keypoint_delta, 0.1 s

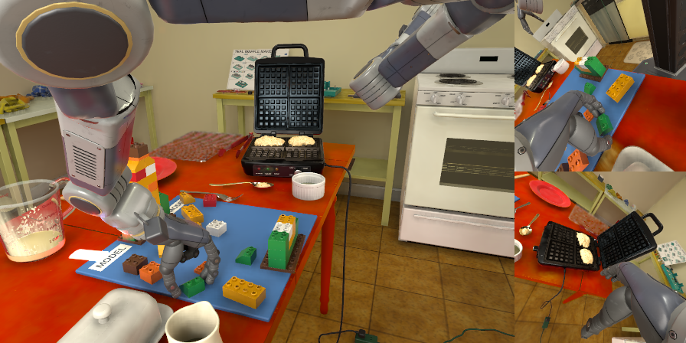R 355 175 1101, 0 100 0, -78 0 62, 96, tips 15 -12 123, 21 106 124, 4 106 125, -13 107 122, -28 104 102. L -120 389 509, -1 100 0, -76 0 -65, 44, tips 15 -17 124, 24 -77 126, 6 -76 125, -9 -40 66, -22 -39 59. Base. Camera 414, -1 35 94, 100 2 0

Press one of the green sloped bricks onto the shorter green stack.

R500500500500500500500500500t500500500 L500501500497500497503500503t500500500i500499500m500500500r500500500l500500500 B500500500
